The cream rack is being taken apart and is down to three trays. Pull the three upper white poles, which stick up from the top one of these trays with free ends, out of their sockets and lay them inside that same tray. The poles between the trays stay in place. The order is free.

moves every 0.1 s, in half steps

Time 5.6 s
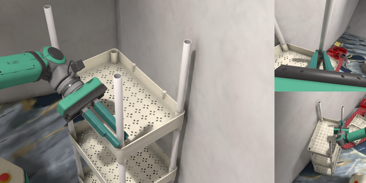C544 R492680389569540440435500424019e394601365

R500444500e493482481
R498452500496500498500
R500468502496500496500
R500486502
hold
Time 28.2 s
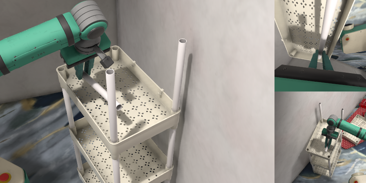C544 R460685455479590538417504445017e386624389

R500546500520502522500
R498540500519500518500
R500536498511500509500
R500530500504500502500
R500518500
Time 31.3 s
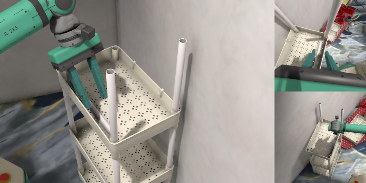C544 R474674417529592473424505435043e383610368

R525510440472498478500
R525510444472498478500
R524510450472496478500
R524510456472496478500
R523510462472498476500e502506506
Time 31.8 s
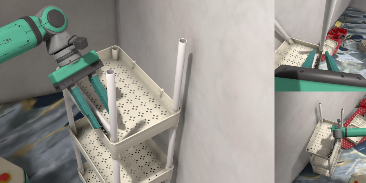C544 R482677400549571450427503432043e383607366

R521510468472498476500e503510512
R518508473474496478500e507510513
R518506479476496480500
R513504487479498484500
R509504493487498489500
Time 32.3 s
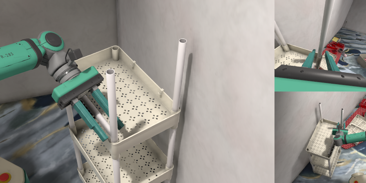C544 R487679394563546437429500429043e385610369

R506502494493500493500
hold
hold
R500504500500500500477
R502508500
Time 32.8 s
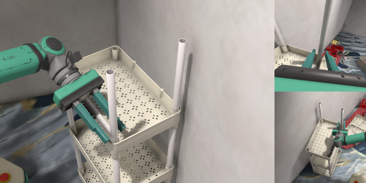C544 R488680393564542436429500429038e386610370

R502512500
R500516500
R498520502
R498520502
R496518502
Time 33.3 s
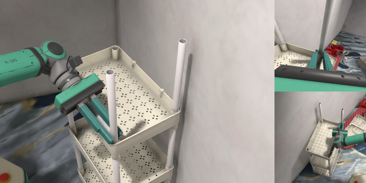C544 R488683393565541435429500429020e386612372

hold
hold
R500518502
hold
R498518502
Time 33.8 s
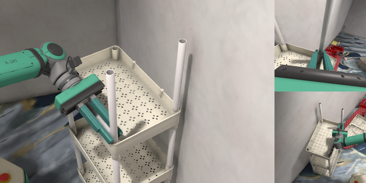C544 R488683393565540435429500429020e387612372

hold
R496518500
R498518502
R498518504504498506480
R500518506
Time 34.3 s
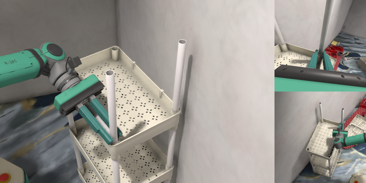C544 R488683392565539435429500429018e386612372

hold
hold
R498514502
R498496502504500502500
R498480498502500500500e493494491
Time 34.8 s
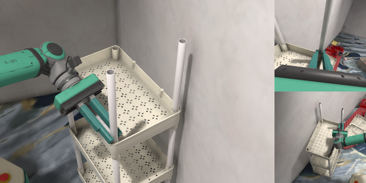C544 R487683393565540435429500429017e387611372

R502478498500500500500
hold
hold
hold
hold
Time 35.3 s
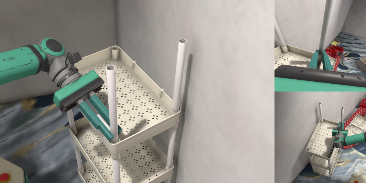C544 R488680393565540435429500429017e386611371

R500478500
R500456500
R498452500498500498500
R498462502496500496500
R500478500
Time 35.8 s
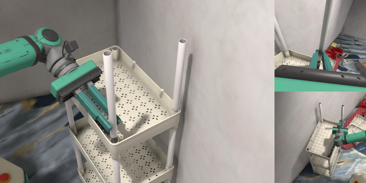C544 R487671393566538435430500429017e386608367

hold
hold
hold
hold
R500496504511502509500
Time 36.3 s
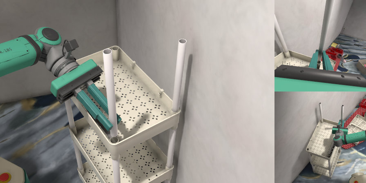C544 R488670393565539435429500429017e386607368

R499492510525504518500e487496491
R498492522530506520500
R493494536531506518500
R490498551529504518500
R487502561528504520500
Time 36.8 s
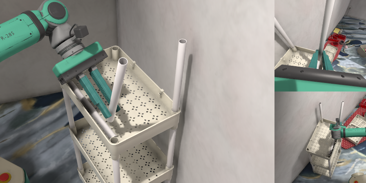C544 R486669403552567447426506433017e385608367

R484506573528504522500
R481508583528504522500e513532539
R481508589528504520500
R479510591528504520500
R477510592528504522500
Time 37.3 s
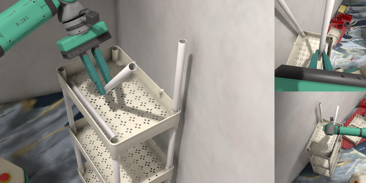C544 R481671424536586465422508438017e389616378

R477510592528504522500
R479510591528504522500
R479510589528504522500e512528553
R479514583528502522500e508526551
R480516573528502520500
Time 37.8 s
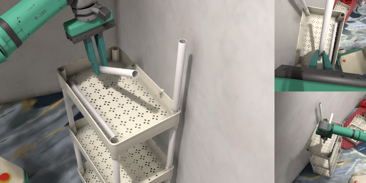C544 R474674450513599492418506443017e394623393

R485520563528502520500
R488526553528502522500
R491534537528502522500
R494542524526502522500
R497548512526502522500
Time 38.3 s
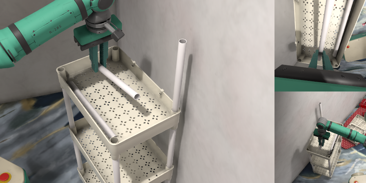C544 R471682462493599515417503445017e395626400

R498550502526502522500
R500546498525500518500
R500540502521500514500
R500536504511500509500
R500530502
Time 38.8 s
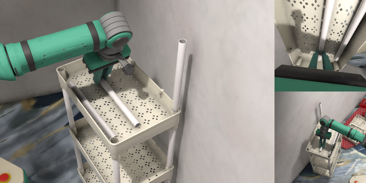C544 R471696462477591534416499446017e397626402

R500516500
R500506502502500500500
hold
hold
R498504500502500502526
hold
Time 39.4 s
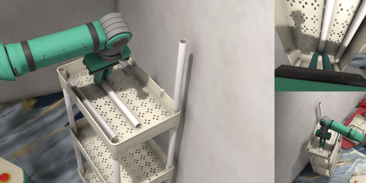C544 R471696462478592534416500446022e397626402

R498504500
hold
R500498500500498498500
R502468500495494490500
R504438496490488479500
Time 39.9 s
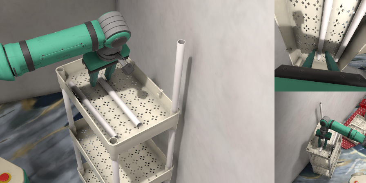C544 R471695462479592534417501445043e396627402

R509434491488484473500
R515446487486482473500
R520458481486482473500
R526462476486482471500e493488467
R532468470486482471500
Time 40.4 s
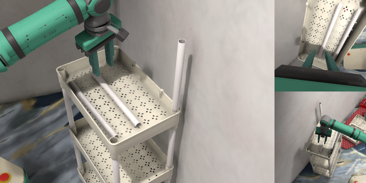C544 R476679457502598519430515430043e392625395

R539474465486482471500
R543480459486482471500
R550484454486482469500
R554488452486482469500
R558492448486482471500
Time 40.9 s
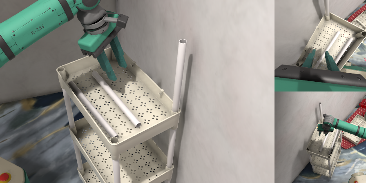C544 R489674446528596509449523417043e389621386

R560498449486482471500
R562500451486482469500
R562502451486482469500e478492478
R560506451486482469500e477494482
R560508457488482469500e479494482
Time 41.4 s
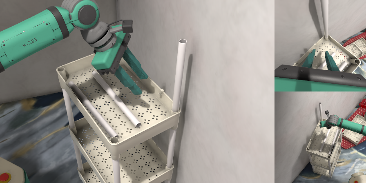C544 R506674432553585504471522407043e386617378

R557510458486482469500e481496486
R553510466486482469500e483500491
R549510470486482469500e482502497
R546512478486482469500e484506503
R541512483488482469500e483512509
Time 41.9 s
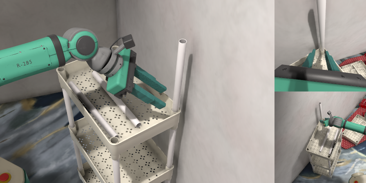C544 R519677423573569505492516402043e382616376

R537510489488482469500
R533508493486484469500
R526508500488484473500
R520506504490486477500
R514504499493492483500
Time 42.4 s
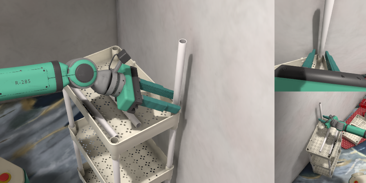C544 R528679422587548512511503401043e378621381

R508504499497496490500
R504500498498498496500
hold
hold
R500500498
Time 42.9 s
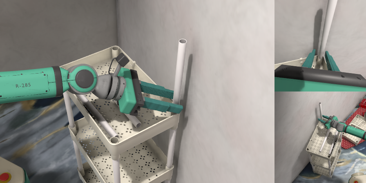C544 R530680422590542513515500401043e378622383

hold
R500500504
R500502504500500500477
R502506502
R502510500
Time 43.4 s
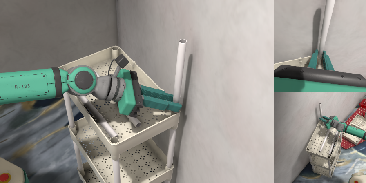C544 R530680421590542513514500401020e378623383

R500514500
R498518498
R496522498
R496520498
R496520498500500502500
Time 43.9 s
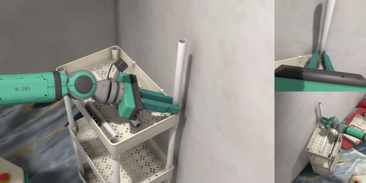C544 R530683421590541513515500401020e377625386

hold
R498520500
hold
hold
R498520500500500506480
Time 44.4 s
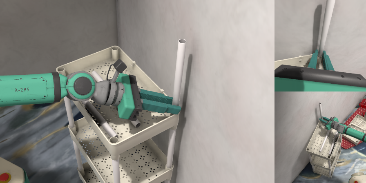C544 R530683421591540514515500401020e376625387

hold
hold
hold
R500508500
R500488500500500502500
R502478500
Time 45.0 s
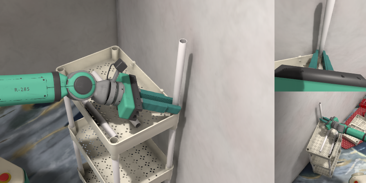C544 R530682421591540513515500401017e376625385

R502484500
R500494502
hold
hold
R500478500e494498496
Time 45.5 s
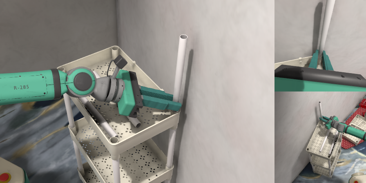C544 R530680421590540514515500401017e377623384

R500456500e495492486
R500452500502500496500e493490483
R500460500502500494500
R500476500500500496500
hold
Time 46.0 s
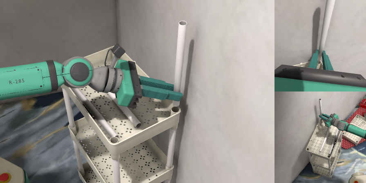C544 R530670421591538514515500401017e375622381

hold
hold
hold
hold
hold
R498496500509510507500
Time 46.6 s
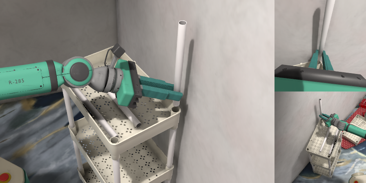C544 R530670421592538514515500401017e375622381

R496492502521520516500
R489492509524522520500
R483494517522522520500
R474496524520522520500
R467500532520522520500e493524538
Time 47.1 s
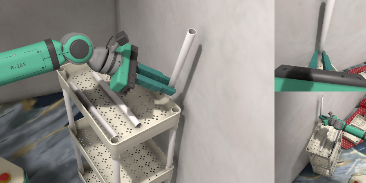C544 R525668425585553504491523403017e375624385

R463504539522520522500e493526544
R459504541520520524500
R454506545520520526500
R452508550518520526500
R450508554518518528500e504522550
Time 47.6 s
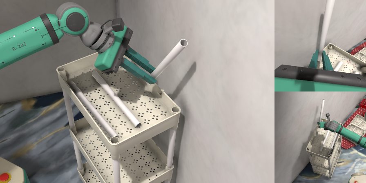C544 R512670438571570501466536413017e374631396

R447508556518518528500
R445508558518518530500
R445508558516516529500
R447510556516514529500
R450510554516514531500
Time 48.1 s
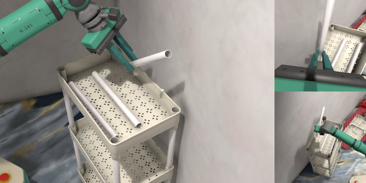C544 R497672453549587505443537427017e377635409

R452510550516514531500
R452510548516512531500
R456514543515510533500
R463518535515510533500
R472524530515510533500
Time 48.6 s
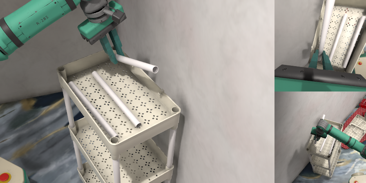C544 R485676465521597514425526438017e386634413

R476528524513508533500
R483534515513506535500
R489540509513506535500
R496542504513504533500
R498544500514502531500
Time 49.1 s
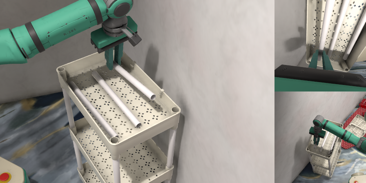C544 R482686469493597524417508444017e399629412

R500540498514502527500
R500536498515502519500
R498534500509500511500
R498530504504500504500
R502516504
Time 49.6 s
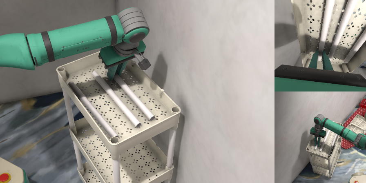C544 R482696468477591534416499446017e406625412

R502506502
hold
hold
hold
R498502500500500500528
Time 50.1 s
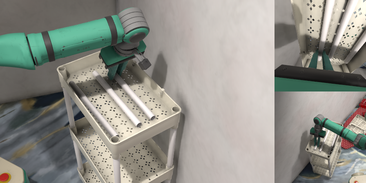C544 R482696469478591534416500446017e407625413

hold
R498502498
hold
R500490500
R498454498
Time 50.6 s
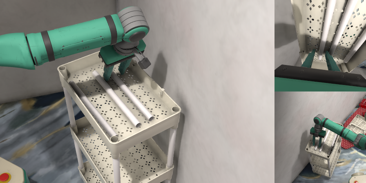C544 R482694469477591534416500446045e406625413

R494422494
R491414489e498494480
R487414487e500492476
R485414483e505482460
R483416481e511470439
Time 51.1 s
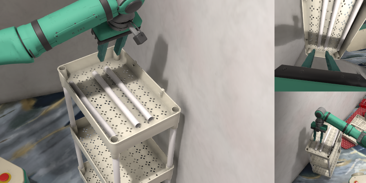C544 R479670465478592534416500446045e406624406

R480418476e512458423
R478432478e512458429
R487466487e507474460
hold
R500500500
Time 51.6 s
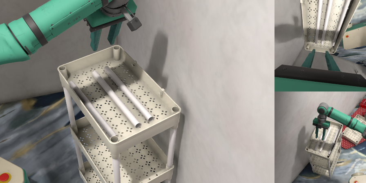C544 R475659461478591534416500446045e408616393

hold
hold
hold
hold
hold
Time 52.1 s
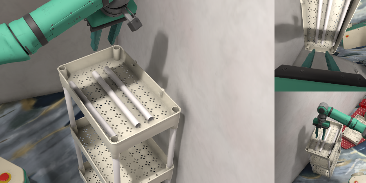C544 R475659461478591534416500446045e408616393

hold
hold
hold
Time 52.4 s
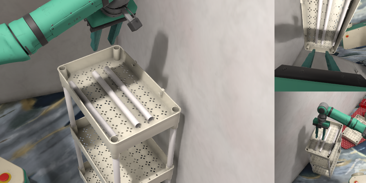C544 R475659461478591534416500446045e408616393

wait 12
R500498500
R500500500
R500500498
hold
hold
hold
hold
hold
hold
hold
R500500500
R500500504
done
